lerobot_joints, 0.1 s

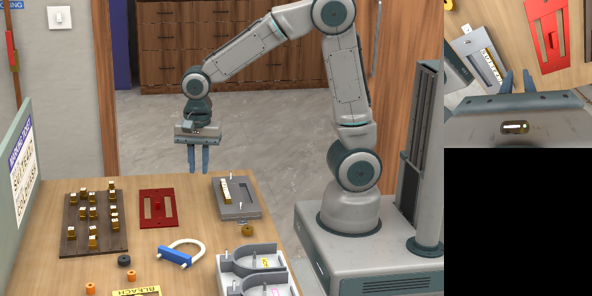R joints 3 6 -10 120 1 54 -88, 433 -86 92, 0 0 -100, 96 -28 0, 21. Torso joints 429. Base. Camera 578 1313 737, -13 -91 -39, -99 14 0
{"j1.pos": 3.2, "j2.pos": 6.3, "j3.pos": -10.2, "j4.pos": 120.2, "j5.pos": 1.0, "j6.pos": 53.7, "j7.pos": -87.6, "grip.pos": 19, "t1.pos": 429.1, "forward.pos": 0.0, "left.pos": 0.0, "turn_left.pos": 0.0}

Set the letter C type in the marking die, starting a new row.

{"j1.pos": -1.0, "j2.pos": 13.0, "j3.pos": -8.9, "j4.pos": 111.5, "j5.pos": 2.1, "j6.pos": 55.9, "j7.pos": -70.1, "grip.pos": 19, "t1.pos": 429.1, "forward.pos": 0.0, "left.pos": 0.0, "turn_left.pos": 0.0}
